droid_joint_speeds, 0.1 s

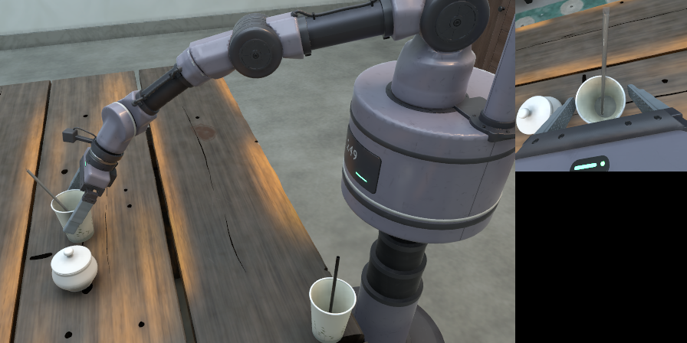R joints 17 94 32 26 24 128, 773 -179 826, 60 1 -80, 2 -100 0, 110. Torso joints 257. Camera 589 703 1517, -23 -77 -59, -96 28 0

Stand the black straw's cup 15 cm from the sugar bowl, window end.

[0.05, -0.74, 1.27, 1.32, -0.43, -1.18, 0.00, 0.000]
